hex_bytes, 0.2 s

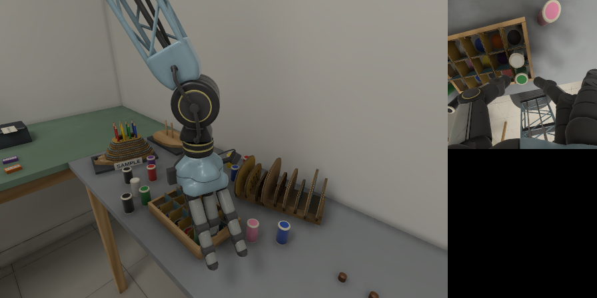R -47 390 406, -1 100 -1, 51 -1 -86, 46, tips 0 -36 176, 30 123 159, 0 34 178, -30 117 164. Base. Camera 477, 1 45 89, 100 -2 0

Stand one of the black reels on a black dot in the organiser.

77371D719800800800B178008008008008008008008008008007F380D800800800
